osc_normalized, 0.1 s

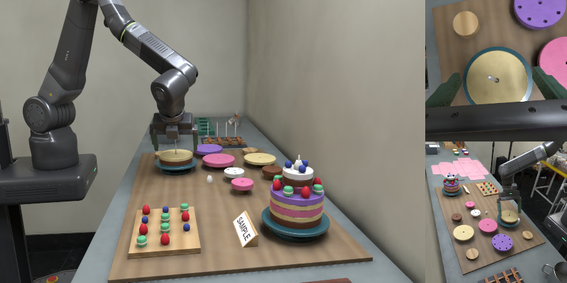R 464 -156 87, 8 53 -85, 99 -15 0, 110. Base. Camera 423 -1140 357, 15 96 -25, 99 -16 0

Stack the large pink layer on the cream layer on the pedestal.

[0.003, -0.002, 0.144, 0.000, 0.000, 0.000, -1.00, 0.000, 0.000, 0.000]
